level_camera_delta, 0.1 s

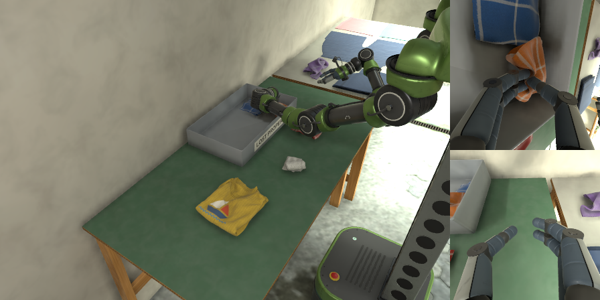R 475 873 1665, -66 57 49, 56 -8 83, 25, tips 0 -21 146, 12 21 146, -12 21 147. L 208 939 1524, 21 81 55, 58 -56 59, 0, tips 0 12 144, 12 -1 145, -12 -1 146. Base. Camera 1004, -3 62 78, 100 4 0

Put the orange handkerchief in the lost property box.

R500500500500500500501t500499499i500500500m500500500 L488515484500500500501t500488495i500509495m500510495 B500500500
